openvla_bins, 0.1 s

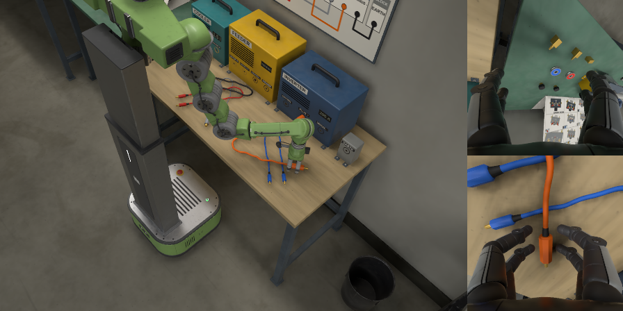R 264 42 1826, -2 59 81, 20 -79 58, 38, tips 19 -27 146, 18 27 146, -18 27 146, -18 -26 146. L -465 -686 2184, -8 14 99, -92 -39 -1, 126, tips 18 74 147, 18 -74 147, -18 -74 147, -18 74 147. Base. Camera 2337, 1 -59 -81

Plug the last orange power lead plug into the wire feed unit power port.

128 128 128 128 128 128 77 128 128 128 128 128 128 128 128 128 128 128 128 128 128 128 128 128 128 255 128 128 128 128 128 128 128 128 128 128 128 128 128 128 128
